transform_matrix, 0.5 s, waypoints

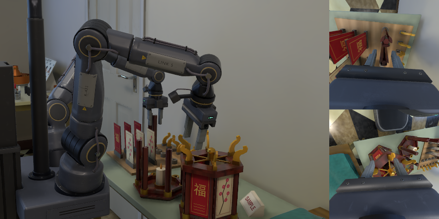R 322 -407 292, 1 29 -96, 1 96 29, 56. L 562 295 152, 0 0 -100, 100 -1 0, 42. Base. Camera -312 -1381 642, 47 85 -22, 88 -48 2
right matrix: -1.000 0.010 0.009 0.322 0.012 0.956 0.293 -0.407 -0.005 0.293 -0.956 0.292; gripper: 0.056
left matrix: 0.007 1.000 -0.001 0.562 1.000 -0.007 0.000 0.295 0.000 -0.001 -1.000 0.152; gripper: 0.042
base: 0.000 0.000 0.000

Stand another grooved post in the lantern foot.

right matrix: -1.000 0.010 0.008 0.322 0.012 0.956 0.293 -0.407 -0.005 0.293 -0.956 0.292
left matrix: 0.007 1.000 0.005 0.562 1.000 -0.007 -0.002 0.295 -0.002 0.005 -1.000 0.152; gripper: 0.000
